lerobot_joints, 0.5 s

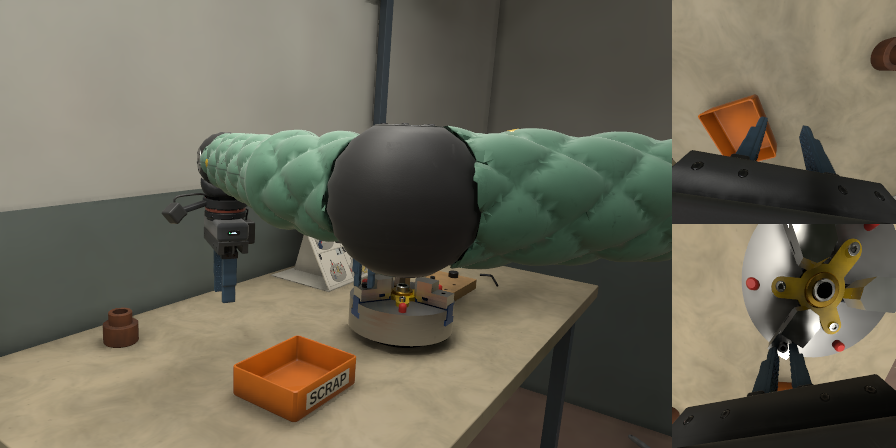R joints 81 11 -84 89 -99 94 -31, 757 175 124, 0 -1 -100, -95 -31 0, 15. L joints 91 57 -93 89 90 -87 92, 850 450 151, 1 0 -100, 87 -50 0, 46. Torso joints 688. Base. Camera 208 1048 451, 57 -80 -21, -81 -59 5
{"right_j1.pos": 81.4, "right_j2.pos": 10.8, "right_j3.pos": -84.1, "right_j4.pos": 89.3, "right_j5.pos": -99.3, "right_j6.pos": 94.2, "right_j7.pos": -30.6, "right_grip.pos": 14, "left_j1.pos": 91.2, "left_j2.pos": 57.3, "left_j3.pos": -93.5, "left_j4.pos": 89.3, "left_j5.pos": 89.8, "left_j6.pos": -87.0, "left_j7.pos": 92.1, "left_grip.pos": 42, "t1.pos": 687.9, "forward.pos": 0.0, "left.pos": 0.0, "turn_left.pos": 0.0}

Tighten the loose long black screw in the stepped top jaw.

{"right_j1.pos": 82.5, "right_j2.pos": 11.2, "right_j3.pos": -85.5, "right_j4.pos": 89.5, "right_j5.pos": -97.9, "right_j6.pos": 93.0, "right_j7.pos": -72.4, "right_grip.pos": 0, "left_j1.pos": 91.2, "left_j2.pos": 57.3, "left_j3.pos": -93.5, "left_j4.pos": 89.3, "left_j5.pos": 89.8, "left_j6.pos": -87.0, "left_j7.pos": 92.1, "left_grip.pos": 42, "t1.pos": 687.7, "forward.pos": 0.0, "left.pos": 0.0, "turn_left.pos": 0.0}
